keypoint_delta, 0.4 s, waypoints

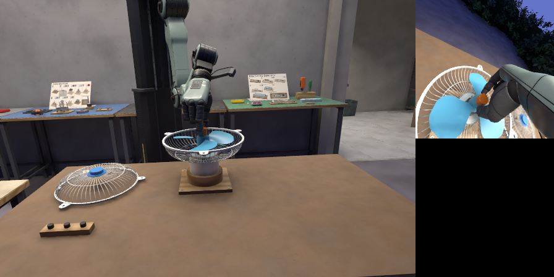R -27 201 770, 0 100 0, -32 0 -95, 18, tips 17 30 148, 24 79 150, 8 54 77, -14 51 68. Base. Camera 390, -1 29 96, 100 4 0

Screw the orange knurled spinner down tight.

R499500493501500504499500495t502500500i497503499m500498513r500498510 B500500500
